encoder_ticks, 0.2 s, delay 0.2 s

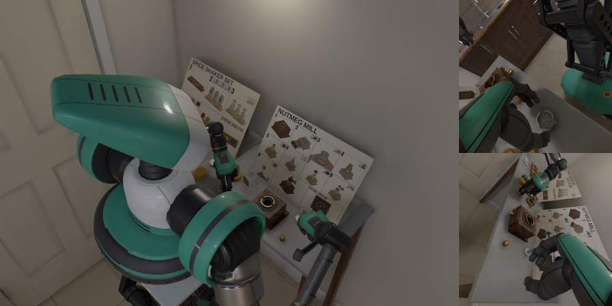R joints -17 30 12 129 64 -77 -63, 353 -230 1034, 30 -1 -96, 32 94 9, 27, tips 15 26 124, 24 68 126, 6 68 125, -10 40 66, -21 39 60. L joints 19 33 -25 86 73 -94 -93, 384 193 921, 1 1 -100, 39 92 1, 54, tips 15 -12 124, 24 -81 125, 6 -82 125, -10 -40 66, -21 -39 60. Torso joints 436. Base. Camera -301 -532 2051, 51 51 -70, 70 -71 -1
1855,2387,2189,3514,2774,1168,1329,27,15,26,124,24,68,126,6,68,125,-10,40,66,-21,39,60,2267,2420,1766,3025,2883,982,991,54,15,-12,124,24,-81,125,6,-82,125,-10,-40,66,-21,-39,60,436,0,0,2048

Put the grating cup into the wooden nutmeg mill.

1854,2387,2188,3515,2771,1168,1331,27,15,26,124,24,68,125,6,68,126,-10,40,66,-21,40,60,2271,2414,1758,3006,2878,986,973,54,15,-11,124,24,-81,126,6,-82,125,-10,-40,66,-21,-39,60,436,0,0,2048
